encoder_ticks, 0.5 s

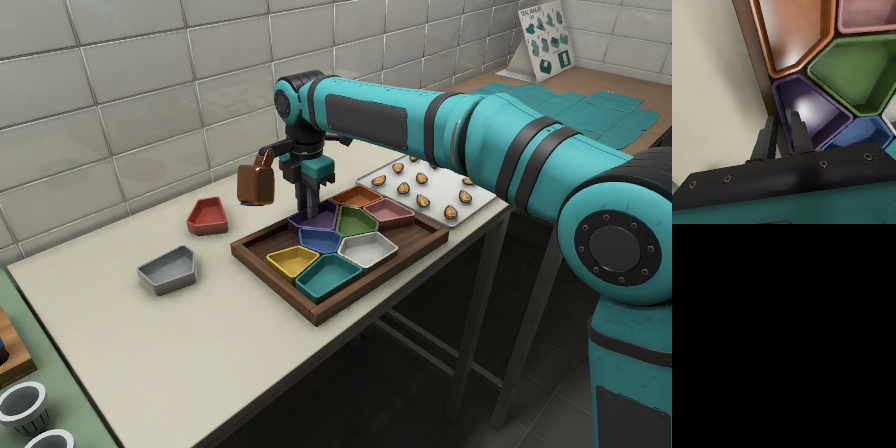R joints -1 14 85 0 81 -95, 802 8 40, 0 0 -100, -99 -11 0, 20. Camera 146 433 539, 66 -50 -57, -60 -80 0
2041,2208,3011,2049,2971,963,20

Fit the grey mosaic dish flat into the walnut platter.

2040,2207,2990,2049,2992,963,20
